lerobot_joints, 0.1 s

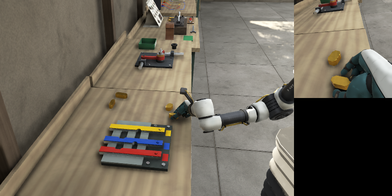R joints -12 33 102 -23 -83 146, 366 -545 18, 61 -34 -72, -49 -87 0, 20, tips 15 22 124, 15 71 125, 6 43 74, -10 40 66, -21 39 60. Torso joints 404. Base. Camera 633 486 723, -11 -86 -50, -99 14 -1
{"j1.pos": -11.9, "j2.pos": 33.1, "j3.pos": 101.8, "j4.pos": -22.8, "j5.pos": -82.6, "j6.pos": 146.1, "grip.pos": 21, "thumb_x.pos": 14.8, "thumb_y.pos": 22.4, "thumb_z.pos": 124.4, "index_x.pos": 14.9, "index_y.pos": 71.4, "index_z.pos": 124.9, "middle_x.pos": 6.4, "middle_y.pos": 43.3, "middle_z.pos": 74.3, "ring_x.pos": -9.8, "ring_y.pos": 40.2, "ring_z.pos": 66.1, "little_x.pos": -21.0, "little_y.pos": 38.8, "little_z.pos": 59.7, "t1.pos": 403.7, "forward.pos": 0.0, "left.pos": 0.0, "turn_left.pos": 0.0}

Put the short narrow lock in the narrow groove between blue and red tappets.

{"j1.pos": -12.1, "j2.pos": 33.2, "j3.pos": 102.0, "j4.pos": -22.7, "j5.pos": -82.8, "j6.pos": 146.2, "grip.pos": 16, "thumb_x.pos": 14.8, "thumb_y.pos": 27.4, "thumb_z.pos": 124.4, "index_x.pos": 14.9, "index_y.pos": 68.4, "index_z.pos": 125.9, "middle_x.pos": 6.3, "middle_y.pos": 43.3, "middle_z.pos": 73.7, "ring_x.pos": -9.7, "ring_y.pos": 40.3, "ring_z.pos": 66.5, "little_x.pos": -20.7, "little_y.pos": 38.8, "little_z.pos": 59.7, "t1.pos": 403.7, "forward.pos": 0.0, "left.pos": -0.2, "turn_left.pos": 0.0}
